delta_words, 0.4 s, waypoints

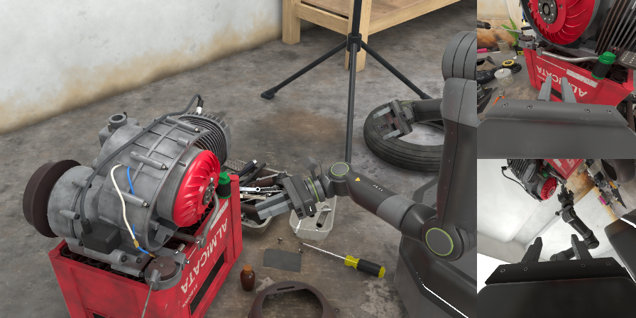R 391 802 1279, -63 -23 -74, 38 74 -56, 58. L 23 816 935, -94 26 -21, -21 2 98, 19. Camera 1117, -2 58 82, 100 4 0

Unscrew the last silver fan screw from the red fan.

R right 0 L left 31 up 61 near 35 tipnear 21 cw 16 tipleft 14
